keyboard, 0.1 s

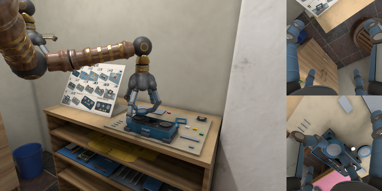R -2 288 705, 1 100 1, 89 0 -46, 49, tips 0 -35 167, 123 0 174, 1 34 166, -118 0 176. L -568 112 874, 0 100 0, 95 0 -30, 195, tips 0 110 179, 110 0 179, 0 -110 179, -110 0 179. Camera 373, 0 29 96, 100 -1 0

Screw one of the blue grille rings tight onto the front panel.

R> a4 f1 s6 q3 x15 index -1 0 0
